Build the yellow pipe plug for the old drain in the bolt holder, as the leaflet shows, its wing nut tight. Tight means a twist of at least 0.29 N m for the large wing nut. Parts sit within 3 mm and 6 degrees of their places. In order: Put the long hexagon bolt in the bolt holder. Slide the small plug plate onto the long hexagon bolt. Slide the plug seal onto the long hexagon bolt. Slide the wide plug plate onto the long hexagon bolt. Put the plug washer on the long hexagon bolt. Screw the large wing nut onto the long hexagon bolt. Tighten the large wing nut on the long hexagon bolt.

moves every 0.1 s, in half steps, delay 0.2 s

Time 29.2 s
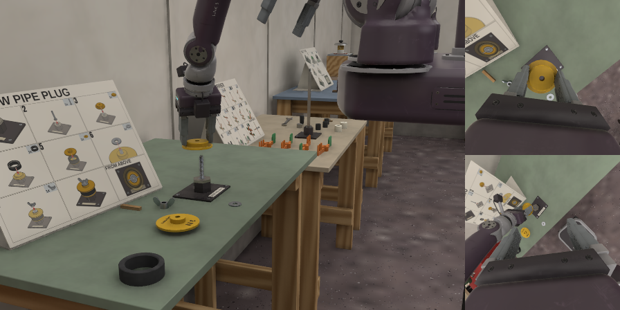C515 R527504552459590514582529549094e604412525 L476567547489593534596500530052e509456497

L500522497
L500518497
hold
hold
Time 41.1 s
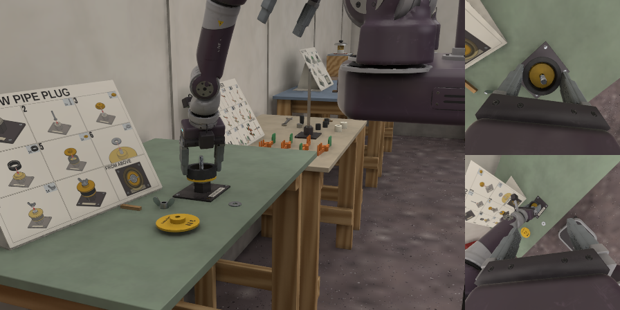C515 R527504552459590514582529549094e604412525 L478585549490594533596500529073e507472502

hold
hold
L500500497500500500515
hold
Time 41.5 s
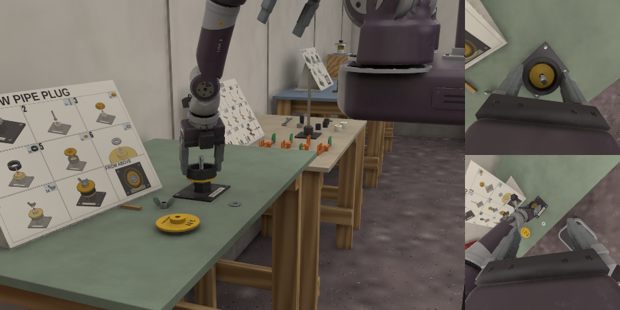C515 R527504552459590514582529549094e604412525 L478585549490594533596500529073e507472502

hold
hold
L502490499
L502478499
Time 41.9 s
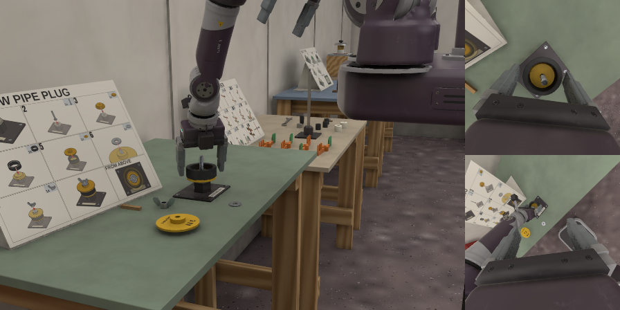C515 R527504552459590514582529549094e604412525 L477585548490594533596500529088e506472502

L502456496
L500430490
L495422466
L492438430
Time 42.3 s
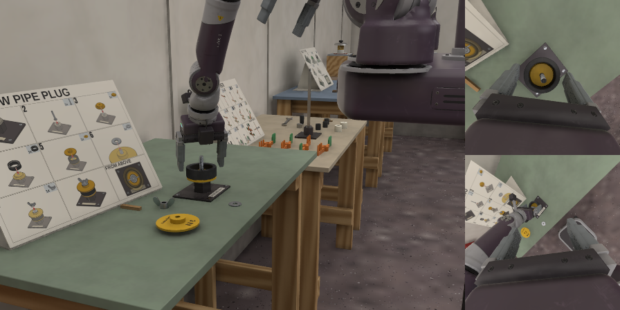C515 R527504552459590514582529549094e604412525 L477581548490594533596500529088e507468502

L489466403500500500460
L485492391500502500460
L486512385500502500460
L486524385500500500489
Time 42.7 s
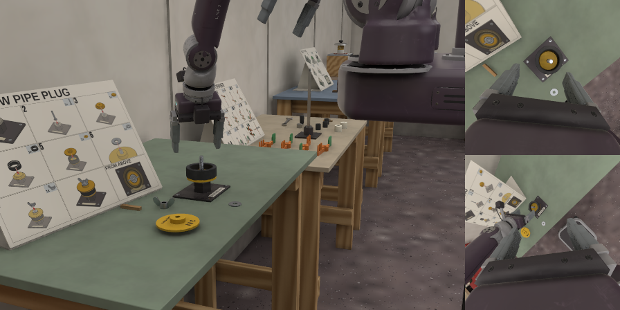C515 R527504552459590514582529549094e604412525 L475568536490594533596500529086e506454493

L487530387
L487532390e469520436
L489536396497502500500
L491542409
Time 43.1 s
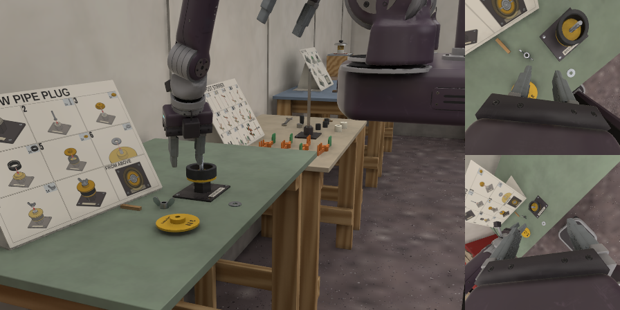C515 R527504552459590514582529549094e604412525 L472572513490594534596500528044e501455478

L492544433
L498538464
L502524489
hold
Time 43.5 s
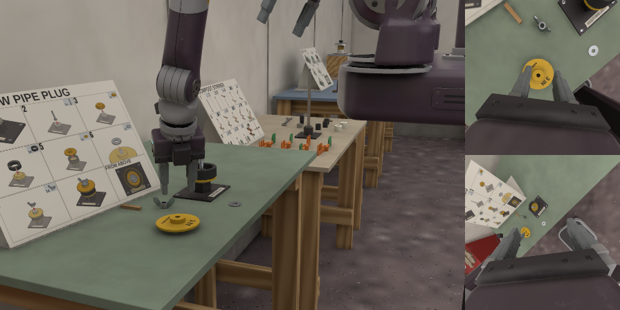C515 R526504552459590514582529549094e604412525 L469582493491594533596499527044e495463466

L502500499
L502498499501500502500
hold
hold
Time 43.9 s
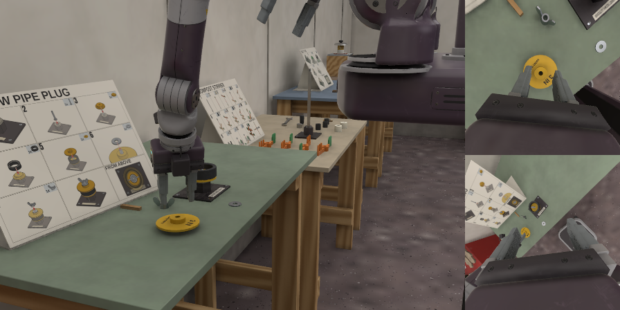C515 R527504552459590514582529549094e604412525 L469584493491594533596500527044e495465466

hold
hold
L501506502
L501516502
L500530500
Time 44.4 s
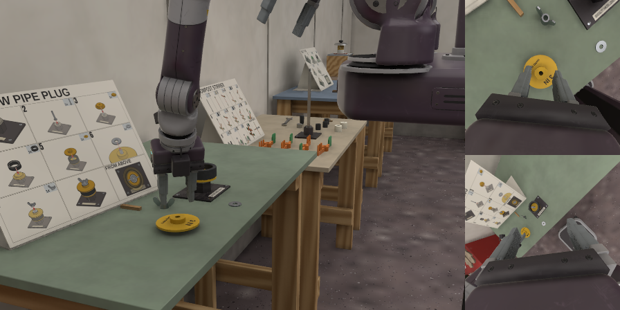C515 R527504552459590514582529549094e604412525 L469584493491594533596500527044e495465466

L500538500
L500534500
L502524499
L502514499
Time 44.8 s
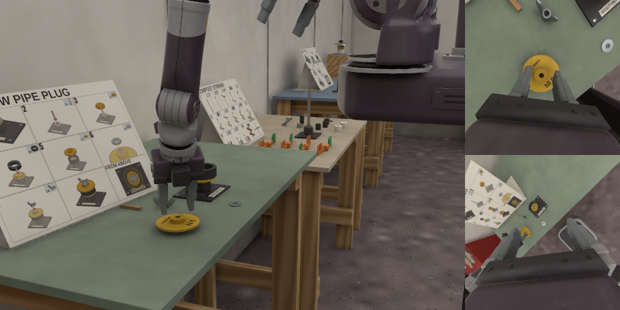C515 R527504552459590514582529549094e604412525 L469590493491594533596500527044e494470467

hold
hold
hold
hold
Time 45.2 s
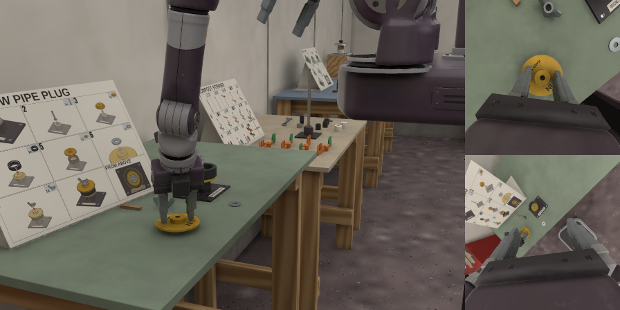C515 R527504552459590514582529549094e604412525 L469594493491594533596500527044e493474467

L502500499500500500460
L502500499500500500460
L502498499500500500460
hold
L503494500
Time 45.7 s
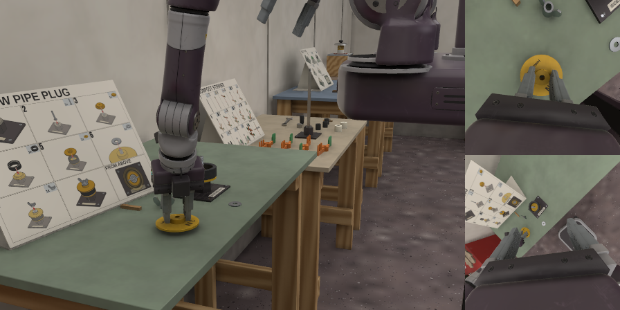C515 R527504552459590514582529549094e604412525 L469594493491594533596500527031e493474467

L503486500
L502472499
L502456499
L502456499
L503466500
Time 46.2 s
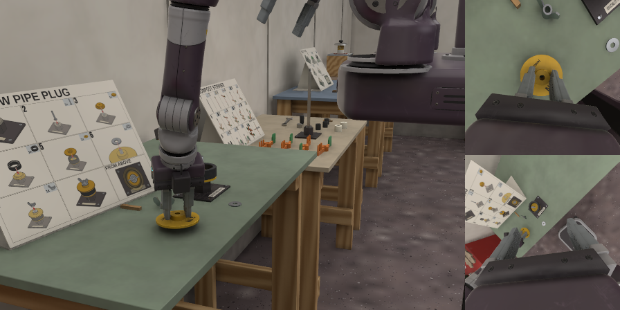C515 R526504552459590514582529549094e604412525 L469590493491594533596500527031e494469466

L503480500
hold
L500496500
hold
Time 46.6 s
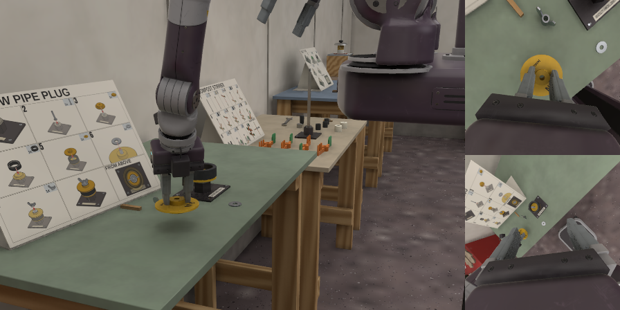C515 R527504552459590514582529549094e604412525 L469584493491594533596500527031e495465466

hold
L504492509
L505484524
L508470544
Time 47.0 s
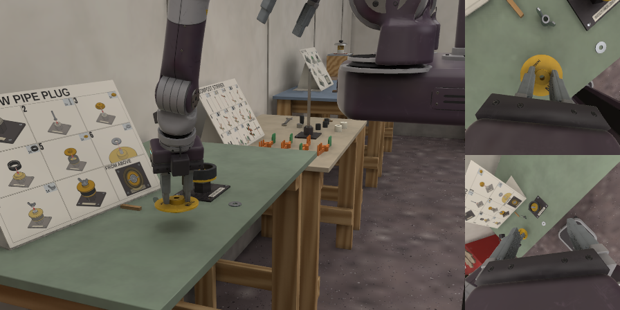C515 R527504552459590514582529549094e604412525 L469584493491594533596500527031e495464467

L511460564
L514450582500500500500
L518448590
L518448594
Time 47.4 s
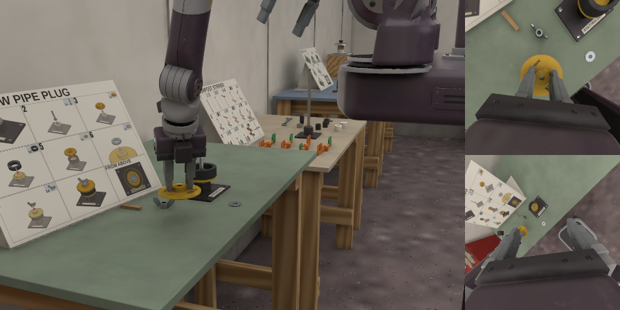C515 R527504552459590514582529549094e604412525 L470578504490594533596500527031e499458475

L517450595500498497500
L516456598
L516466601
L515480602
